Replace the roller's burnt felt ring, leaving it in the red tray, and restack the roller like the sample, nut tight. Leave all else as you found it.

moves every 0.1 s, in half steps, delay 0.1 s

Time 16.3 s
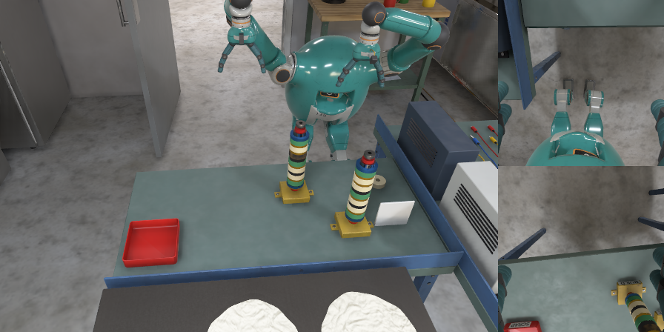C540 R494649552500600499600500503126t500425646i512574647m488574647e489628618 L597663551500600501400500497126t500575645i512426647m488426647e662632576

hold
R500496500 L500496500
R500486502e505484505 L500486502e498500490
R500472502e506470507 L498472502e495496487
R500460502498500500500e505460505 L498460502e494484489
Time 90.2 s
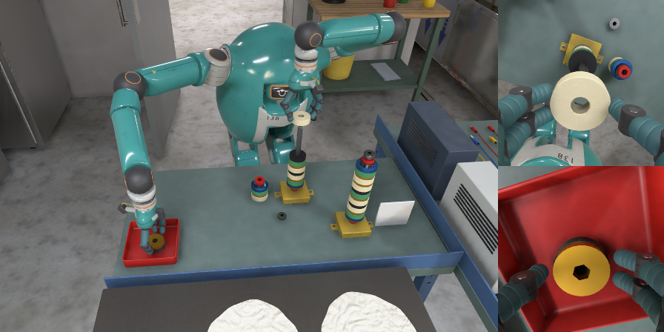C540 R430724426500600500513500599060t500461646i512538647m488538647e414637493 L538655485500600500407500464048t500533645i512468646m488468647e601606524

L501534494e501508496
L500540498
L500548500
L500560500
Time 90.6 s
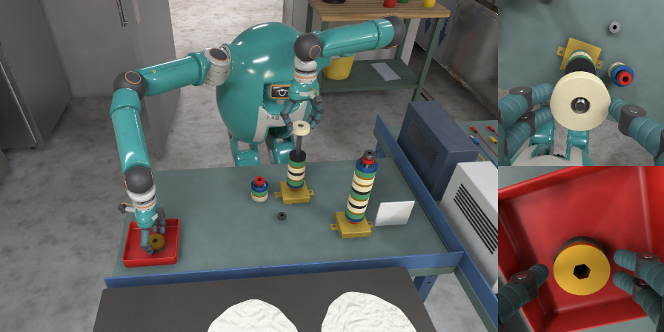C540 R430724426500600500513500599060t500461646i512538647m488538647e414636493 L538663484500600499407500463048t500533645i512468646m488468647e601608523

L500568500
R500500500 L500576502
L500570502
L500554500
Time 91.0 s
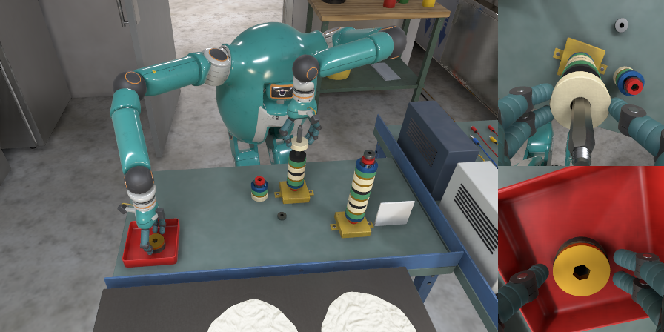C540 R430724426500600500513500599060t500461646i512538647m488538647e414636493 L538678484500600500407500463048t500533645i512468646m488469647e603615520

L500534500
L500518500t500492499i500507499m500506499
Lt500497500i500502500m500502500
Lt500501500i500499500m500499500
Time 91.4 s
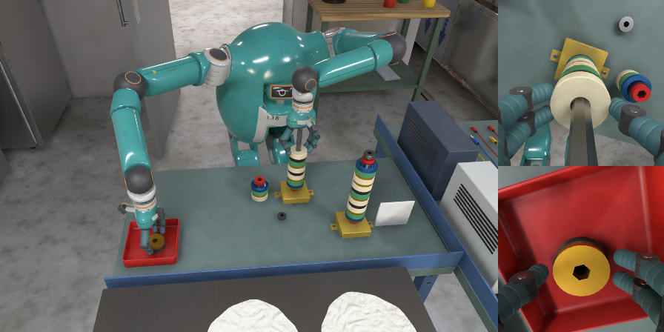C540 R430724426500600500513500599060t500461646i512538647m488538647e414636493 L538684484500600499407500463048t500534645i512468646m488468647e604619518

Lt500502500i500498500m500498500
Lt500503500i500497500m500497500
Lt500504500i500496500m500496500
Lt500506500i500494500m500493500
hold
Li500496500
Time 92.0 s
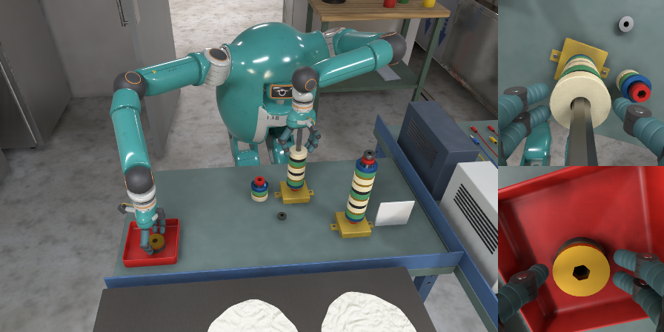C540 R430724426500600500513500599060t500461646i512538647m488538647e414636493 L538684484500600499407500463061t500540646i512462647m488462647e604619519

Lm500498500
Lt500501500
Lm500499500
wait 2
L500488500
R500500498t500504500i500496500m500496500 L500472500
Rt500505500i500495500m500495500 L500446500
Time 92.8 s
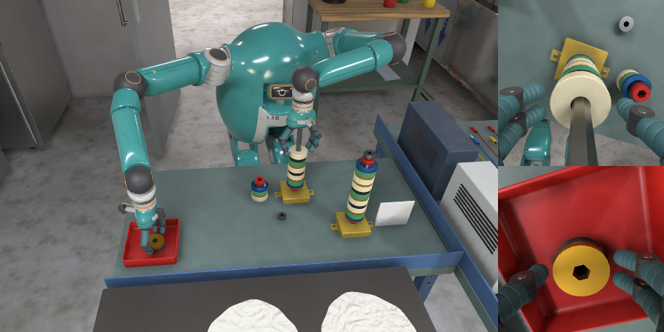C540 R430724426500600500513500599060t500461646i512538647m488538647e414636493 L538684484500600500407500463066t500542646i512459647m488459647e604619519

Rt500505500i500495500m500495500 L500424500
Rt500505500i500495500m500495500 L500410502
Rt500505500i500495500m500495500 L505412503502500500500e494456518
Rt500505500i500495500m500499500 L521424512
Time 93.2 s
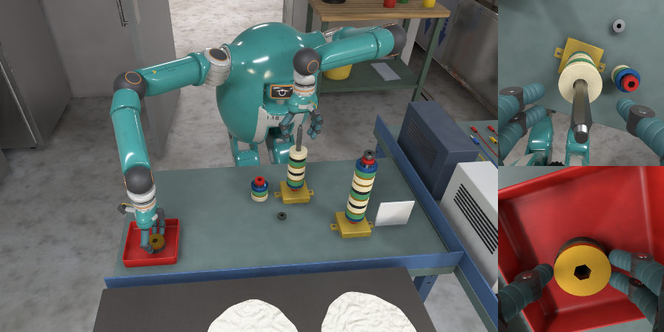C540 R430724426500600500513500599050t500466646i512533647m488533647e414637493 L538669484500600499407500463066t500542646i512459647m488459647e603612521

Rt500501500i500499500m500499500 L543442522
Rt500504499i500497499m500496499 L571462534
Rt500508498i500495499m500493499 L589476545
Rt500510497i500493498m500492498 L601486550
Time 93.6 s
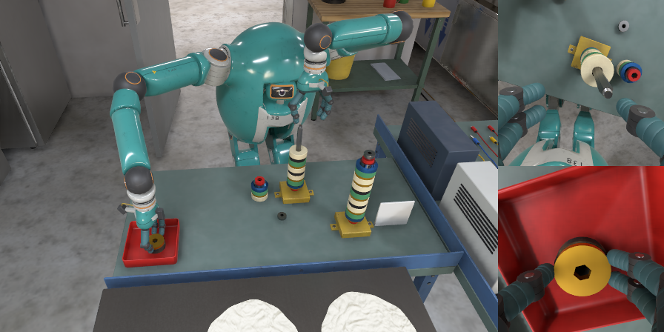C540 R430724426500600500513500599048t500467646i512532647m488533647e414637493 L546656488500600500407500464066t500542646i512459647m488459647e610606527

R500498500t500509498 L602488550e587496565
R500492500t500509498i500493499m500492499 L602490550
R502484500 L601492552t500504500i500496500m500496500
R504472501 L601496552t500513500i500487500m500487500
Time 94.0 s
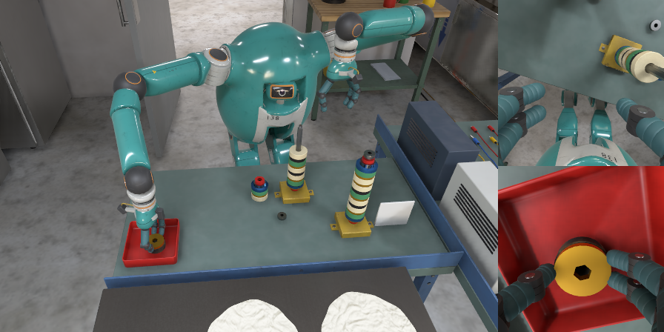C540 R430723426500600500513500599046t500468645i512531646m488532647e414636493 L568653499500600499407500463066t500542646i512459647m488459647e629606541

R509460504 L602498550t500520500i500480500m500480500
R523452513 L601500550t500525500i500475500m500475500
R544450523 L596500549t500521500i500478500m500478500e551516587
R564446533 L578500539i500486499m500486499e536510574
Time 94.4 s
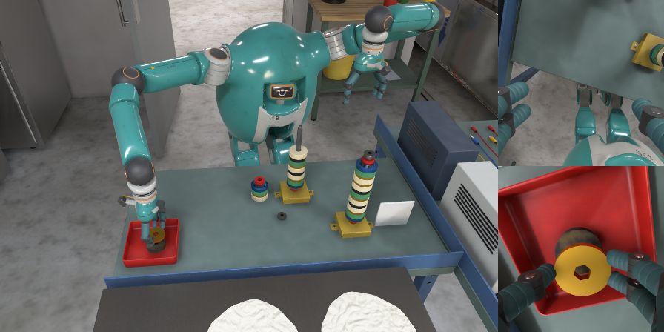C540 R432716427500600500513500599046t500469645i512531647m488532647e413633495 L590653510500600500407500464104t500561646i512440647m488440647e645610559

R578444541 L555500527t500506499
R585442543 L530500514
R585442545
R585440545 Lt500501500
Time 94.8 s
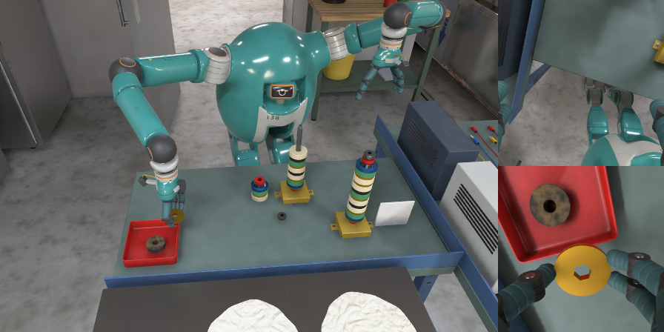C540 R448704435500600499513501599046t500469645i512531647m488532647e411628498 L602653516500600500407500464126t500574646i512426646m488426646e651612571

R585440545e513478495 L500500498
R587442545
R587440545
R587440545
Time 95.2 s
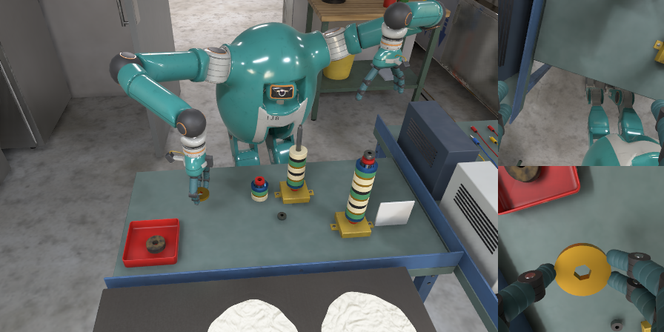C540 R466691445500600499513501599046t500469645i512531647m488532647e414624497 L603653516500600500407500464126t500575645i512426646m488426646e651612570

R587440545
R587442545
R587442545e548472474
R587442545e552468475
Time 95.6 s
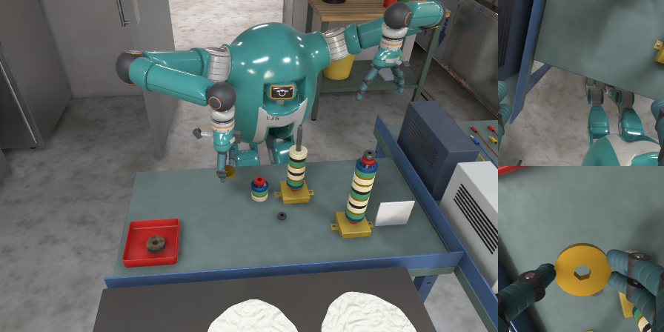C540 R485679455500600500513501599046t500469645i512531647m488532647e420620492 L602652516500600500407500464126t500575645i512426646m488426646e650612570

R587440545e556466476
R585442545
R585442545
R587446545
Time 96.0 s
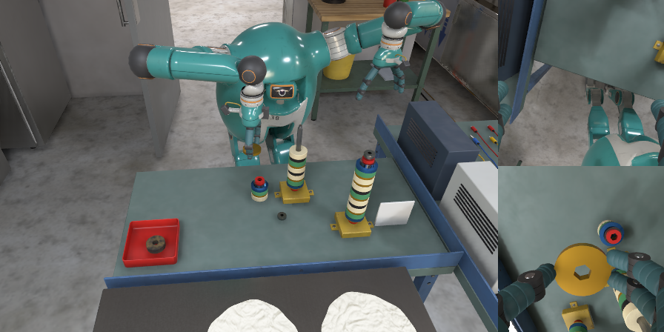C540 R504666465500600500513500599046t500469645i512531647m488532647e433613487 L603652516500600500407500464126t500575645i512426646m488426646e650612571

R590450547
R592466548
R590480549e580470493
R580490542
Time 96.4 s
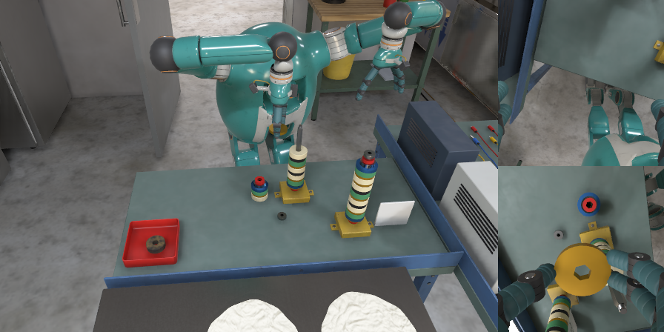C540 R523656475500600500513500599046t500469645i512531647m488532647e449607483 L603653516500600500407500464126t500575645i512426646m488426646e650612570

R565496535
R541500522
R520500510
R507500503
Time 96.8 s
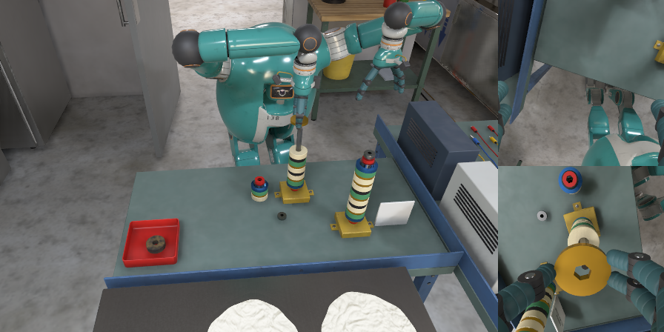C540 R537655482499600500513500599046t500469645i512531647m488532647e463603482 L603653516500600500407500464126t500575645i512426646m488426646e650612570

R502500502
hold
hold
R498502498
R498508498
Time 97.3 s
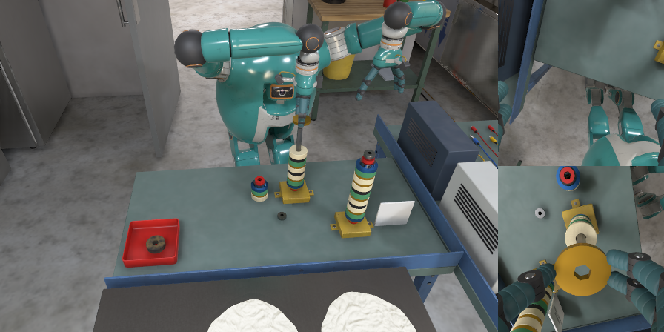C540 R538655483500600500513500599046t500469645i512531647m488532647e464603482 L603652516500600500407500464126t500575645i512426646m488426646e650612570

R498518500
R498526500
R498534500
R498542500
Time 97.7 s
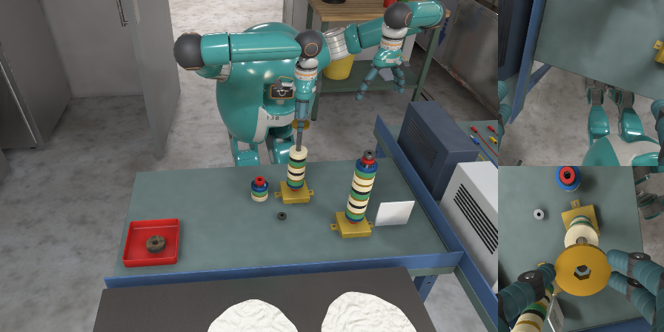C540 R537660483500600500513500599046t500469645i512531647m488532647e463605481 L603653516500600500407500464126t500575645i512426646m488426646e650612570

R500556500
R500566500
R500572500
R500566500
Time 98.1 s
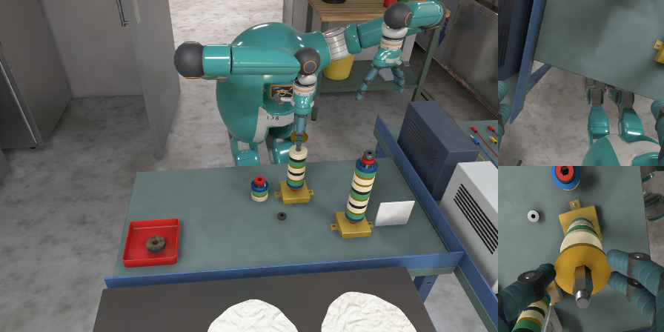C540 R537672483500600500513500599046t500469645i512531647m488532647e463610479 L603653516500600500407500464126t500575645i512426646m488426646e650612570

R498548500
R498526500
R500512500
R500504500t500507499i500495499m500494499
